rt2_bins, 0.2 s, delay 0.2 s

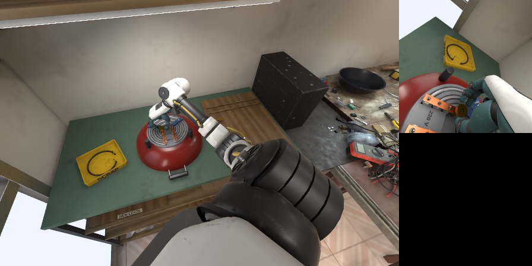R 498 -348 146, -1 -1 -100, 69 72 -1, 28, tips 15 25 124, 24 68 125, 6 68 125, -10 40 65, -22 40 59. Base. Head -51 51. Camera 39 -65 732, 40 -49 -78, -78 -63 0

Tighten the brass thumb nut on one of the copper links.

0 128 128 127 129 130 179 181 128 128 128 128 128 128 128 128 128 128 128 128 128 128 128 128 128 128 128 128
